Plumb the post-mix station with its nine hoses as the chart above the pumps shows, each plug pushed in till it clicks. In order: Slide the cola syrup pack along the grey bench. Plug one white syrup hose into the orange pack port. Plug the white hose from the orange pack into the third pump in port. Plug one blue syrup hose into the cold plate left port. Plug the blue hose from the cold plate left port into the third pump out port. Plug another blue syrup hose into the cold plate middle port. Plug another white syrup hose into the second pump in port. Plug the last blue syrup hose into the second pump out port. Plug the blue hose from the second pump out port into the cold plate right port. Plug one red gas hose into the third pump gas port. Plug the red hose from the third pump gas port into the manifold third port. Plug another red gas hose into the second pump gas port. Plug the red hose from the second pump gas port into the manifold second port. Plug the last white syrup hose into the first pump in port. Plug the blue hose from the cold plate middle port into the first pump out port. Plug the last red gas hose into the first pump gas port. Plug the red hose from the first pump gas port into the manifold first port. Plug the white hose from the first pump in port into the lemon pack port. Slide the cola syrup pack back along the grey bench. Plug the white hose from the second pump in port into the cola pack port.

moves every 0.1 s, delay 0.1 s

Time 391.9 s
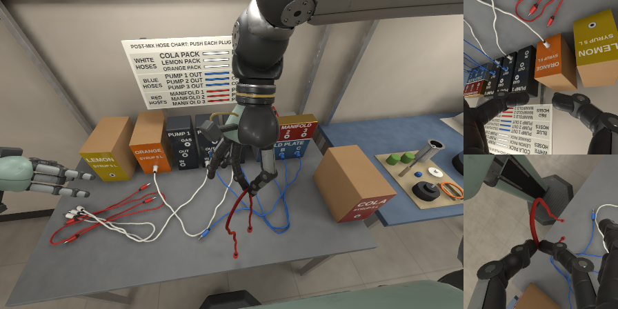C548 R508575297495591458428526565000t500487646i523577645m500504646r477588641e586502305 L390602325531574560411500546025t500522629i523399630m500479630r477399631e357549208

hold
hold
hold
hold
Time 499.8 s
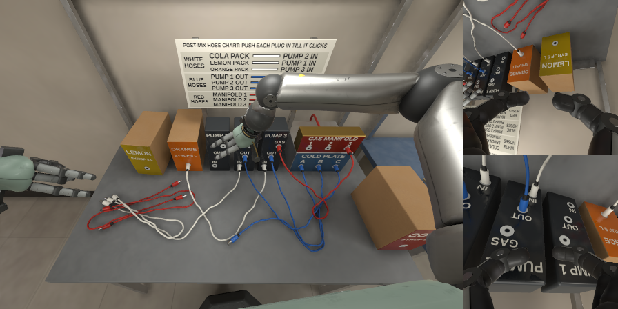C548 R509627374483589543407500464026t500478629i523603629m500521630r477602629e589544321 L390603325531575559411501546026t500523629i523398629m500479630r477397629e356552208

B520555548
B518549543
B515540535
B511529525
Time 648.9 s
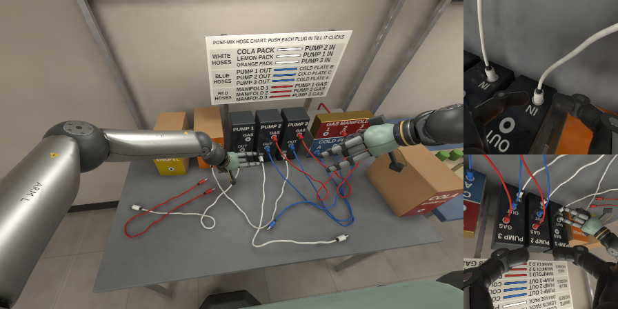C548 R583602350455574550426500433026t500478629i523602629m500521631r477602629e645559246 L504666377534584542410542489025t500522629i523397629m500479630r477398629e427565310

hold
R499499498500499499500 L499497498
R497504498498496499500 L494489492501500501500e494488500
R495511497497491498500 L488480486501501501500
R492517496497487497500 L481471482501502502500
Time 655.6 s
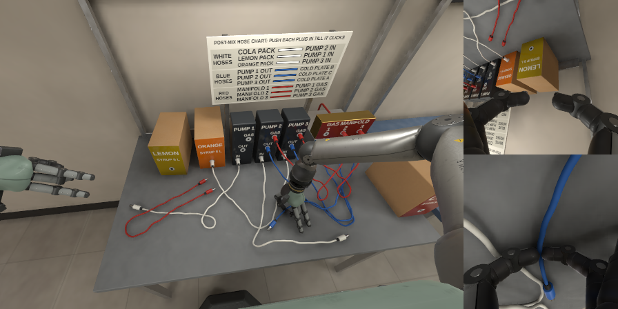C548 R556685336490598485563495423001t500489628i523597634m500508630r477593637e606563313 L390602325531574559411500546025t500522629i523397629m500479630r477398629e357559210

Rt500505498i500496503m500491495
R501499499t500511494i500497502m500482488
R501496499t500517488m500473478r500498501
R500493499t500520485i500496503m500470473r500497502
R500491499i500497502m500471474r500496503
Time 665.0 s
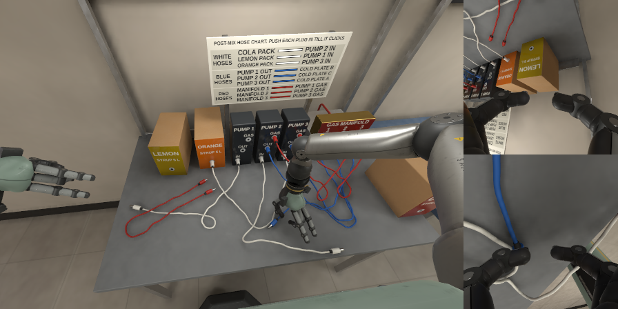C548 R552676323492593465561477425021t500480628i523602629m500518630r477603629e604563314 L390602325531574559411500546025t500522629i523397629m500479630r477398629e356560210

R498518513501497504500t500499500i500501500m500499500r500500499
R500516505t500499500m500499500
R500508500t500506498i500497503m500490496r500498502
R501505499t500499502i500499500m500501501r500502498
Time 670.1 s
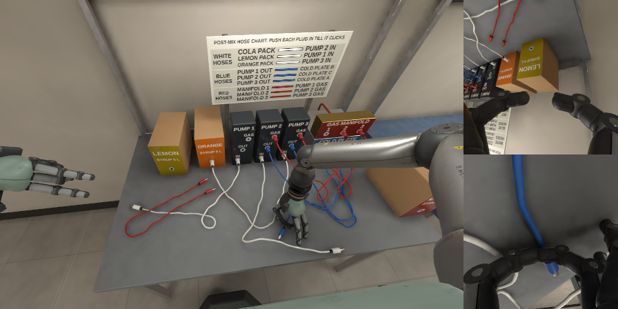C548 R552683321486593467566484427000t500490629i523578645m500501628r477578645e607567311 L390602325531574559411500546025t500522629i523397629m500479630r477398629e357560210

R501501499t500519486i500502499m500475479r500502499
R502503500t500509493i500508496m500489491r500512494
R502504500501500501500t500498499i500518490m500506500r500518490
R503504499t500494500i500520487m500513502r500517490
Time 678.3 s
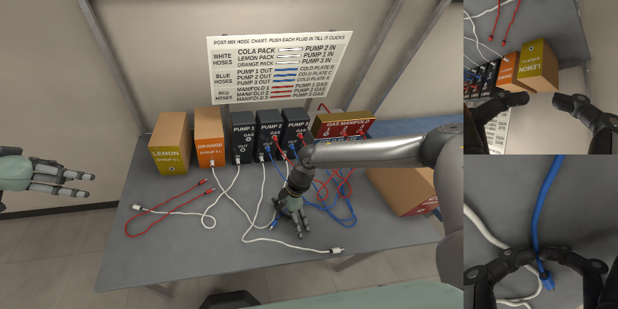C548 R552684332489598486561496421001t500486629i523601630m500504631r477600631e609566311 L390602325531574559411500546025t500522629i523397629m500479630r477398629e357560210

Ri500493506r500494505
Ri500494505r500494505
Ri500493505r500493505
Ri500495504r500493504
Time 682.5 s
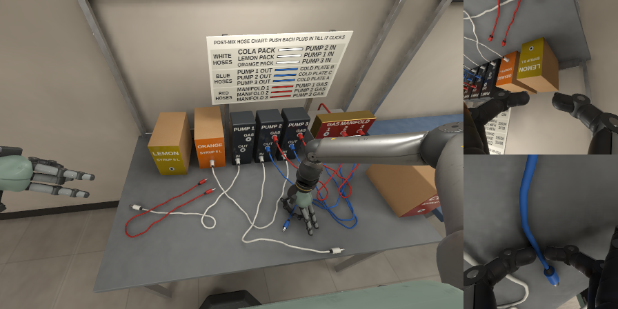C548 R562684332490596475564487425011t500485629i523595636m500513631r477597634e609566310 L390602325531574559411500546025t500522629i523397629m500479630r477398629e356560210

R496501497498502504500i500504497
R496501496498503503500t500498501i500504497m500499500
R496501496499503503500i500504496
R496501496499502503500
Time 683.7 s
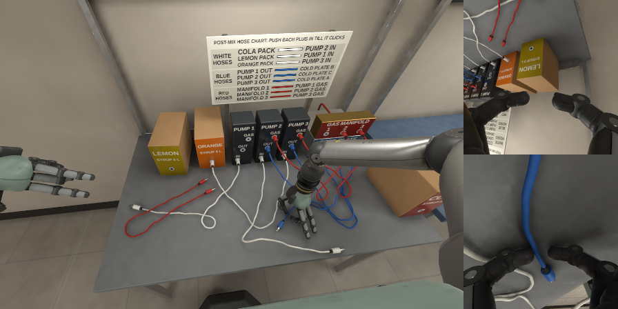C548 R558684330480594473560490421015t500483628i523602629m500516631r477603629e611567308 L390602325531574559411500546025t500522629i523397629m500479630r477398629e356560210

R498500496500498500500m500501500
R496500495500495500500t500496502
R495501494500494500500
R495501494500494500500
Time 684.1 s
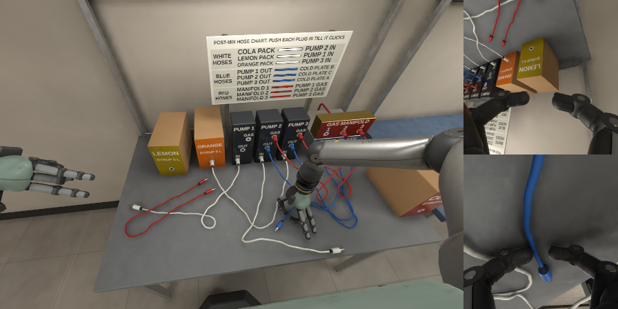C548 R557684329480594472563490423018t500481629i523602629m500517631r477603629e611567309 L390602325531574559411500546025t500522629i523397629m500479630r477398629e356560210

R495501493499494500500
R496501493499495500500
R496501494500495500500
R496501494500495499500
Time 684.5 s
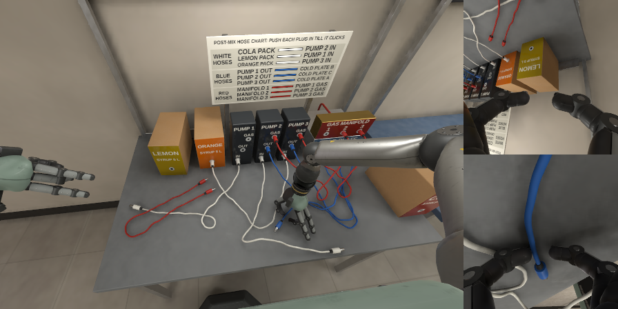C548 R555684327482594471568490428019t500480629i523602629m500517631r477603629e609567310 L390602325531574559411500546025t500522629i523397629m500479630r477398629e356560210

R496501494500494499500
R496501494500494500500
R495501494499495500500t500499501
R496501494499496500500
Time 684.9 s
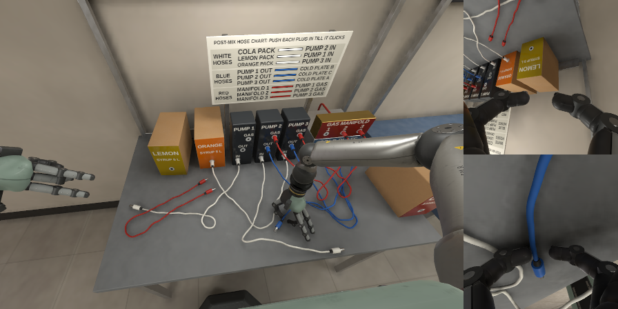C548 R553684326485594470574490433019t500480629i523602629m500517631r477603629e607567311 L390602325531574559411500546025t500522629i523397629m500479630r477398629e356560210

R498501496500497500500
hold
hold
Rt500499501
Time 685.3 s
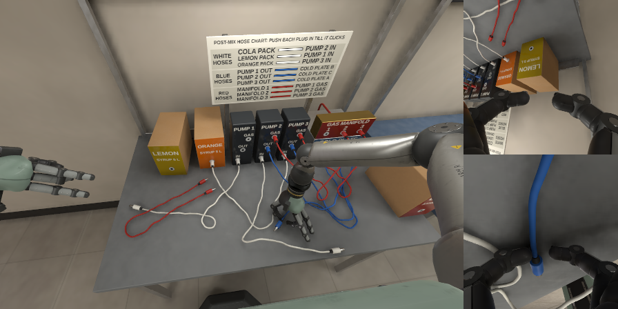C548 R552684325486594469576490436019t500481629i523602629m500517631r477603629e606567312 L390602325531574559411500546025t500522629i523397629m500479630r477398629e356560210

R499501497t500503500m500496500
R498501496t500505500m500495500e495499504
R498501496m500495500
R499501495t500504500m500495500
R499501495t500503500m500495500
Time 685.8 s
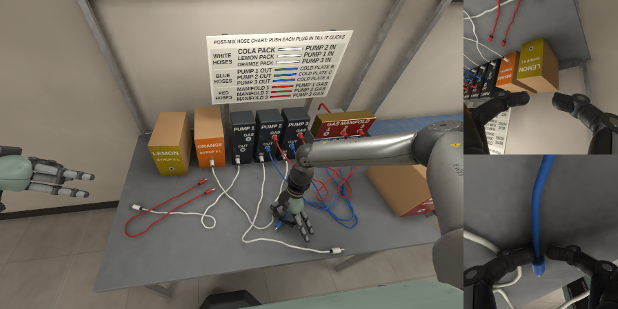C548 R551684324486594469576490436011t500484629i523602629m500513631r477603629e606566312 L390602325531574559411500546025t500522629i523397629m500479630r477398629e356560210

R499501496t500503501m500495500
R499501497t500503501m500495500
Rt500499500m500498499
Rt500507496i500497503m500486491r500498502
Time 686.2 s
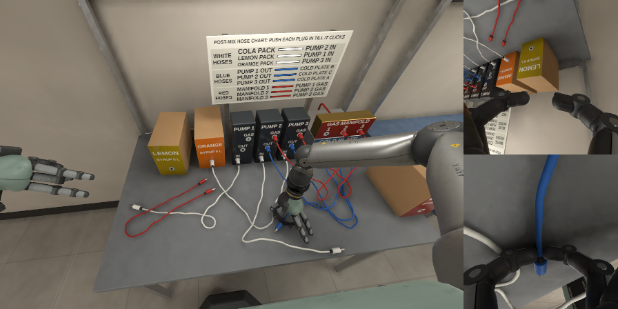C548 R551684323486594469576490436004t500487629i523602629m500509631r477603629e606567312 L390602325531574559411500546025t500522629i523397629m500479630r477398629e356560210

Rt500515490i500495504m500475480r500495504
Rt500520485i500494505m500469472r500492506
R501501498t500519486i500494505r500493505
Rt500516490i500494505m500475480r500494505
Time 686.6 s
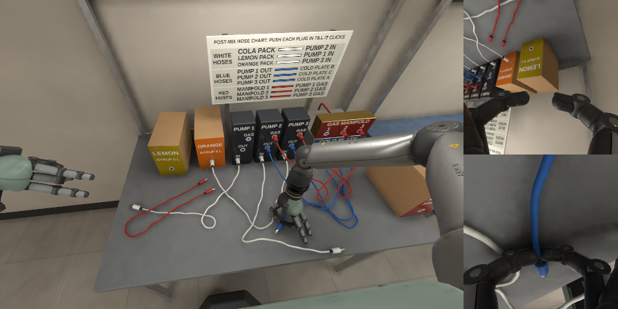C548 R550684323486594469576490436000t500489627i523598633m500506629r477598633e606567312 L390602325531574559411500546025t500522629i523397629m500479630r477398629e356560210

Rt500512493i500493505m500479485r500493504
Rt500510495m500483489r500493504
Rt500512493i500493505m500479486r500493504
Rt500514491i500493504m500476482r500493504
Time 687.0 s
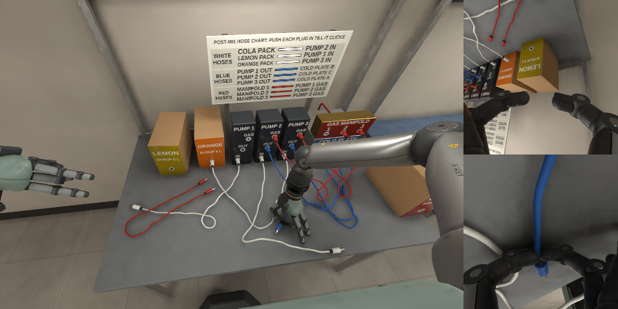C548 R551684323487594469576490436000t500489627i523594636m500506629r477589639e606567313 L390602325531574559411500546025t500522629i523397629m500479630r477398629e356560210

Rt500516489i500493504m500474479r500493504
Rt500518487i500493504m500472475r500493504
Rt500519486m500471474r500494503
Ri500493504
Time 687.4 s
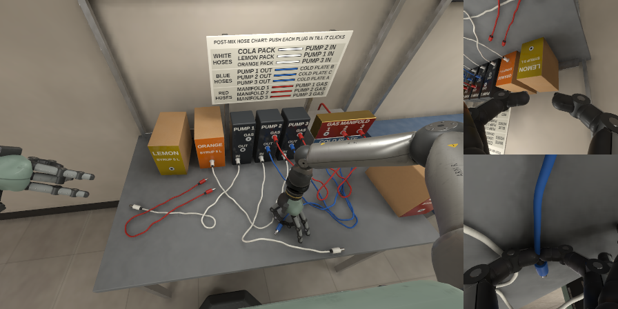C548 R551684323487594469576489436000t500489627i523593637m500505629r477582643e605567313 L390602325531574559411500546025t500522629i523397629m500479630r477398629e356560210

R500494500t500519487
R500483500
R500470501501502501500i500493504
R499458502501504501500t500516489i500494503m500474479r500498501
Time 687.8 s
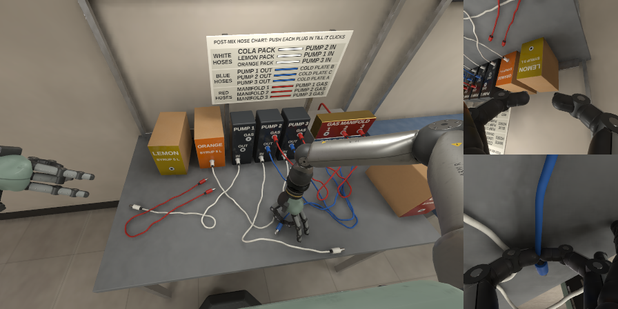C548 R550681322487594469576490436000t500490627i523587640m500505629r477578645e607565312 L390602325531574559411500546025t500522629i523397629m500479630r477398629e356560210

R497456503501507501500t500513492i500493503m500478484r500496502
R494459506501512502500i500495503r500498501
R492471508502516502500t500515490m500475480
R491485509503518502500t500514491i500497502m500477483
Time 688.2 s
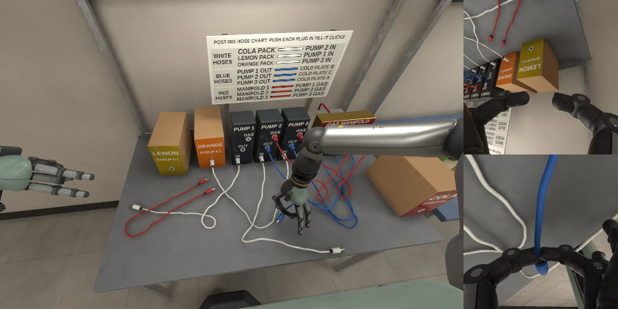C548 R549663325481594472569492428000t500490628i523580643m500506630r477575646e614557308 L390602325531574559411500546025t500522629i523397629m500479630r477398629e356560210

R491494509503518502500t500511494i500495502m500482488r500499500
R491497509503518502500t500509495i500497502m500484490r500500499e506501495
R490497509503518501500i500499501r500501499e504501496
R490495509503518501500t500510494r500502499e504502496
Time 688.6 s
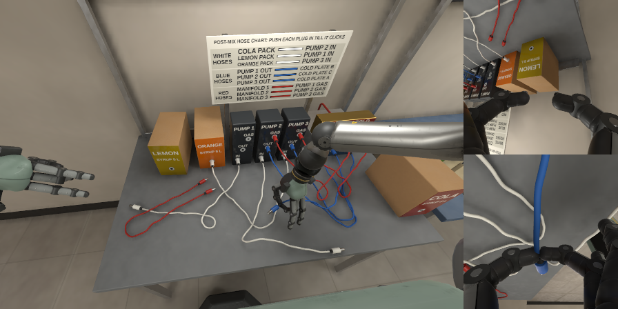C548 R544659329473595483547497412000t500489628i523576646m500506631r477575646e618557304 L390602325531574559411500546025t500522629i523397629m500479630r477398629e356560210

R490493509504519501500e505501495
R490491509504519501500i500501499r500502500
R490491508504518501500
R490491509504518500500
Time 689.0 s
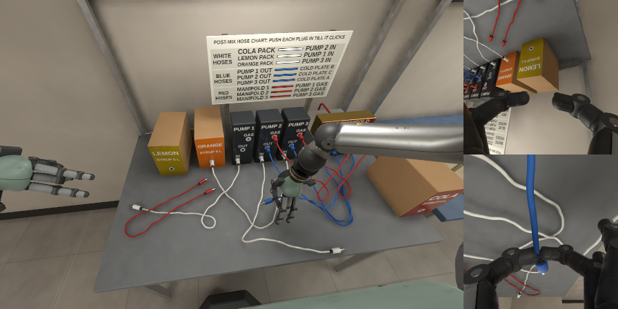C548 R540656334469595495521502402000t500489629i523577646m500506631r477577645e620557302 L390602325531574559411500546025t500522629i523397629m500479630r477398629e356560210

R490491509504518500500
R489492509504518500500
R490493509504518499500
R490494509504518499500
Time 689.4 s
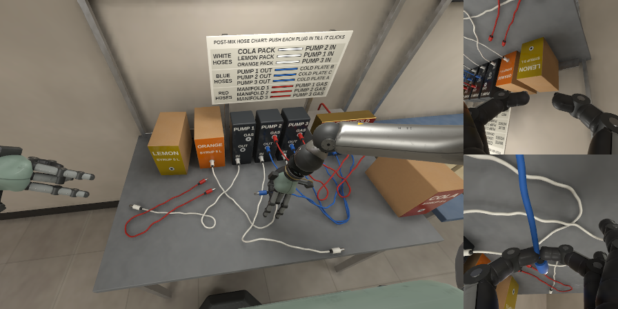C548 R535653338469595509493507401000t500489629i523578645m500506631r477578645e620558302 L390602325531574559411500546025t500522629i523397629m500479630r477398629e356560210

R489494510504518499500
R489494510504518498500e484497515
R488493510504518498500e480496517
R488492510503518498500t500511493m500482487e478495518
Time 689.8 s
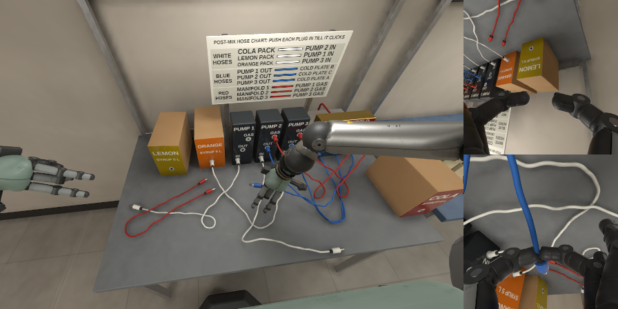C548 R530651343475594522467513406000t500489629i523578645m500506631r477578645e615557307 L390602325531574559411500546025t500522629i523397629m500479630r477398629e356560210

R488492511503518498500
R487490512503519498500
R487490512503519498500t500513491m500479484
R487489512503518497500t500515490m500476482
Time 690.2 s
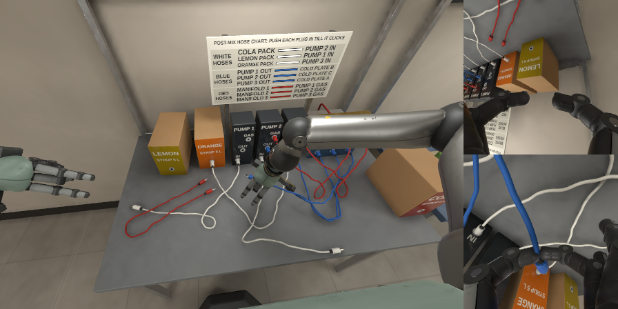C548 R525648348485594531443518420000t500489629i523578645m500506631r477578645e605556314 L390602325531574559411500546025t500522629i523397629m500479630r477398629e356560210

R488491513503518497500t500517488m500474478e461487519
R488493514503519497500t500519486m500472475e456479518
R490495514502519496500t500520484m500470472e451475516
R491498514503518496500e449477513
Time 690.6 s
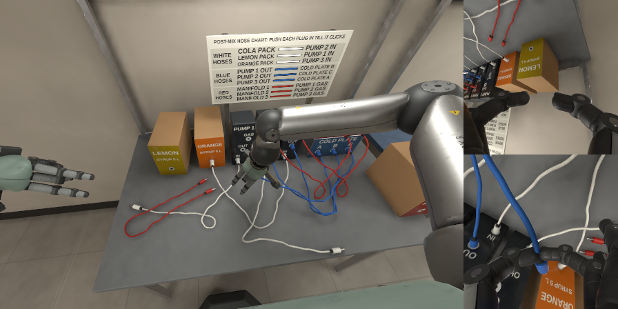C548 R520644354498593537424523439000t500489628i523578645m500506630r477578645e589550322 L390602325531574559411500546025t500522629i523397629m500479630r477398629e357560210

R493503514503518496500e450482509
R494506516503518495500e451488506
R496510517503518495500t500520485e452502505
R497514517502518494500e453506502
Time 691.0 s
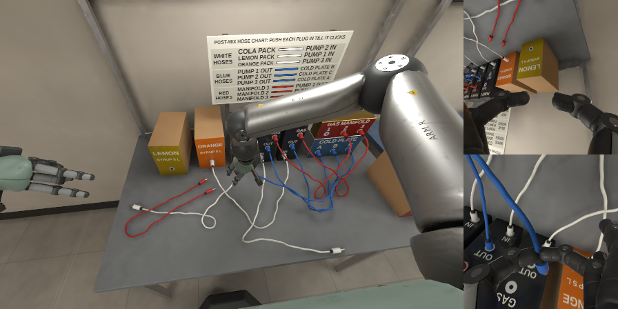C548 R517645361515591539413530462000t500490628i523578645m500505630r477578645e568542326 L390602325531574559411500546025t500522629i523397629m500479630r477398629e357560210

R498517518502517494500e453511500
R498519520502516494500e456520498
R499520519502513495500
R500518516501509497500
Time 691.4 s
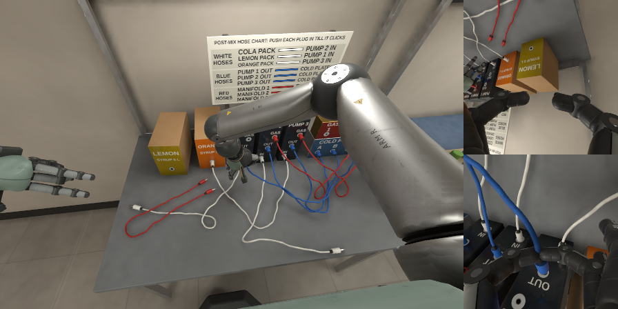C548 R516653370532588535409539486000t500490628i523578645m500505630r477578645e549547327 L391602325531574559411500546025t500522629i523397629m500479630r477398629e357560210

R501511511501504499500
Rt500519486i500499500m500471475
R501500499500500500500t500516489i500497502m500475481r500498501
Rt500512492i500494502m500480486r500496501
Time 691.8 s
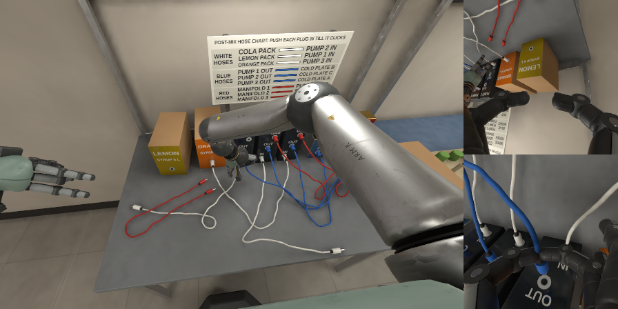C548 R516659375538587533409542494000t500490628i523577645m500505630r477578645e542554325 L391602325531574559411500546025t500522629i523397629m500479630r477398629e357560210

R500499499t500510494i500496502m500484490r500498501
Ri500499500r500499500
Ri500503499r500501499
R502499499m500483489r500501499
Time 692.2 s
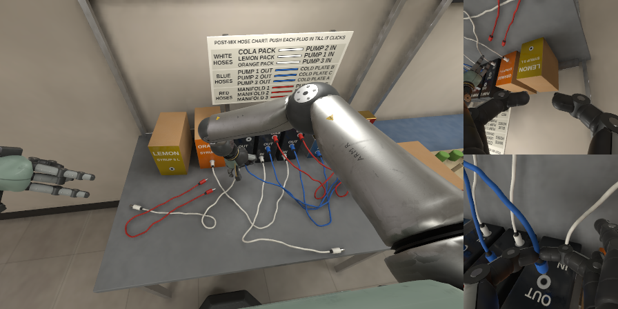C548 R515659375538587532409542494000t500489629i523573647m500505631r477575646e541554325 L391602325531574559411500546025t500522629i523397629m500479630r477398629e357560210

R502499500502500500500i500503499r500502499
R501499502503499500500
R501500503504498501500
R501500503505499501500
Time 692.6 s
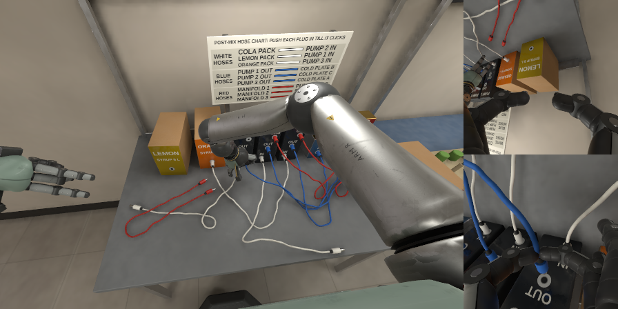C548 R515659376537586535409542494000t500489629i523576646m500505631r477577645e541554326 L391602325531574559411500546025t500522629i523397629m500479630r477398629e357560210

R502500503505499501500
R501500503505498501500r500501500
R501499504504498500500
R501499505503499500500
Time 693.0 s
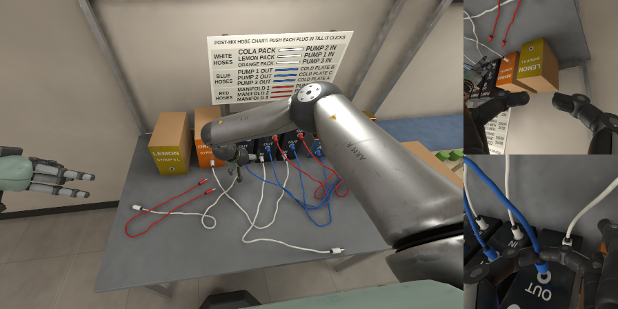C548 R515659378536583542409541495000t500489629i523577646m500505631r477578645e543554326 L391602325531574559411500546025t500522629i523397629m500479630r477398629e357560210

R501499506
R501499506
R500499506
R500499507500498500500
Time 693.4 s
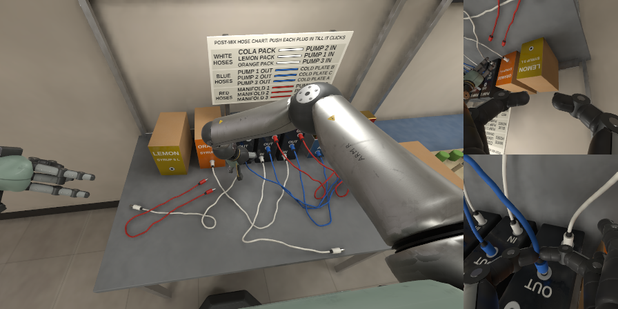C548 R515659381535582544409541496000t500489629i523577646m500505631r477578645e543554326 L391602325531574559411500546025t500522629i523397629m500479630r477398629e357560210

R500499508499496500500
R500499508498495500500
R500499509499496500500i500502499
R501498510t500511493i500503499m500482488r500502499
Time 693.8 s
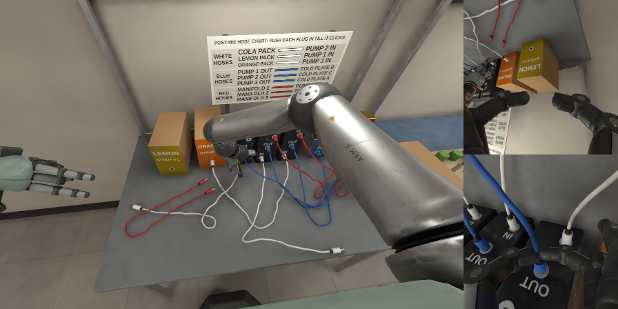C548 R515659384533583544410542490000t500489629i523577646m500505631r477578645e543554326 L391602325531574559411500546025t500522629i523397629m500479630r477398629e357560210

R500499509t500512492i500504498r500503498
R500498511500500500500i500505498m500481487r500505497
R500497514i500505497r500505497
R500497516t500513492i500505497m500480486r500505497
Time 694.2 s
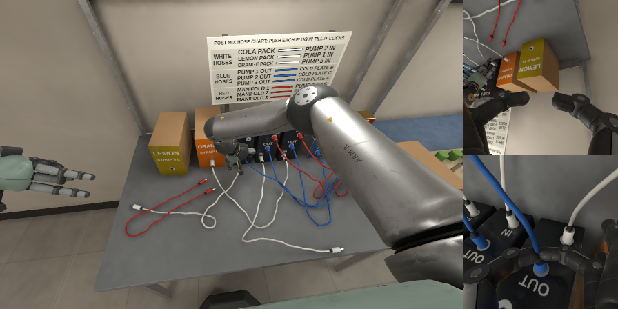C548 R515659387533583544410542488000t500489629i523581644m500505631r477581643e542555327 L390602325531574560411500546025t500522629i523397629m500479630r477398629e357560211

R500498513t500513491i500504498r500504498
R500496513t500514491m500479485
R500497510m500478484
R500497506t500515491e502503500
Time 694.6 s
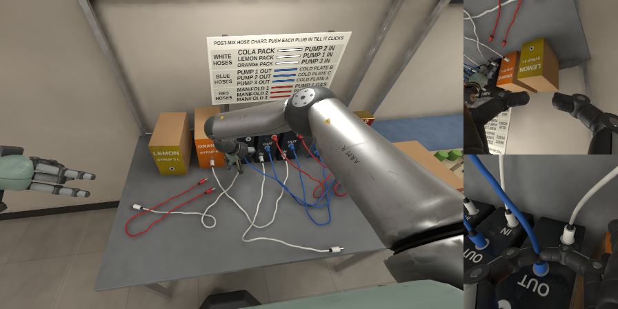C548 R515659389533584544410542488000t500489629i523586641m500506630r477586641e541556327 L390602326531574560411500546025t500522629i523397629m500479630r477398629e356560212

R499497503e503504501
R499498500t500516490i500499500m500477483r500499501 Le500502500
Rm500476482
R499497503t500516489i500498501m500476481r500498501
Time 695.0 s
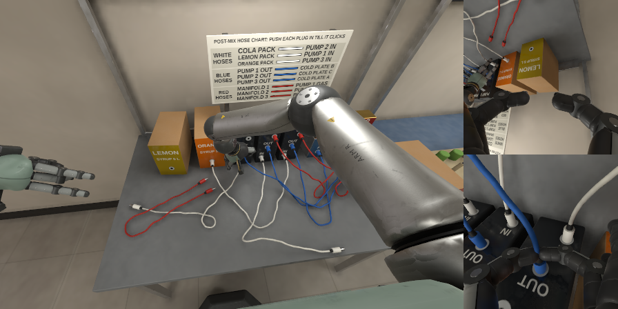C548 R515659387533583544410542489000t500489629i523585641m500505630r477586641e543556326 L390602325531574559411500546025t500522629i523397629m500479630r477398629e357560210

hold
R500498504
Rt500517488m500475480
Ri500499500r500499501
Rt500518488i500499501m500474479
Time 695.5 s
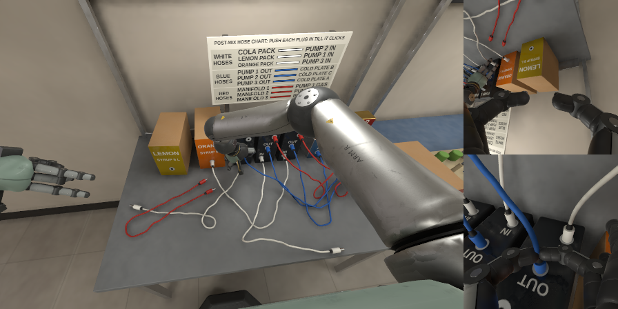C548 R515659387533583544410542488000t500489629i523584642m500505630r477584642e542556326 L390602325531574559411500546025t500522629i523397629m500479630r477398629e357560210

R500498502t500515490i500502499m500478483r500501499
R500498501t500504496i500510494m500493493r500509494
R500498500t500492501i500513491m500510499r500516489
Rt500489500i500515490m500515500r500514491
Rt500488501i500511491m500516501r500510493
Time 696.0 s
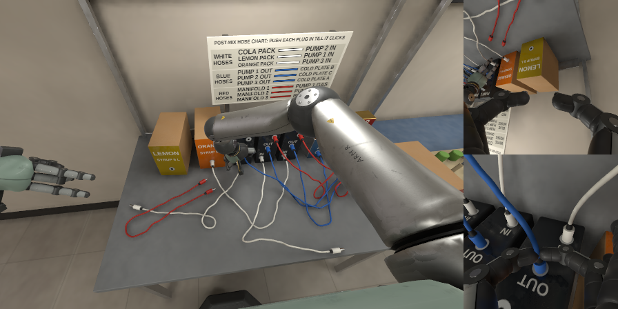C548 R515659387533583545410542489003t500487629i523591638m500507630r477591638e543556326 L390602325531574559411500546025t500522629i523397629m500479630r477398629e357560210

Rt500492500i500507494m500510501r500506495
R501495495t500497500m500504501
R499490490m500499500
R497485486m500499500
